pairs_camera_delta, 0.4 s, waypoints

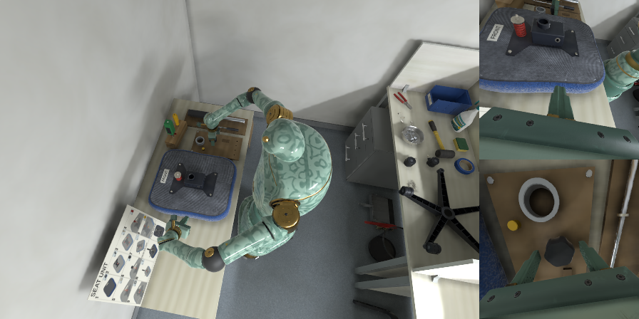R -175 -137 1749, -4 47 88, 0 -88 47, 75. L -277 308 1371, 23 -30 93, 94 32 -13, 0. Base. Camera 1517, 4 -47 -88

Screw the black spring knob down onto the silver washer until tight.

R: position x=-1 y=+0 z=+0 rotation rx=-0.1 ry=-0.5 rz=+0.3 grip=-45 | L: position x=+0 y=+0 z=+0
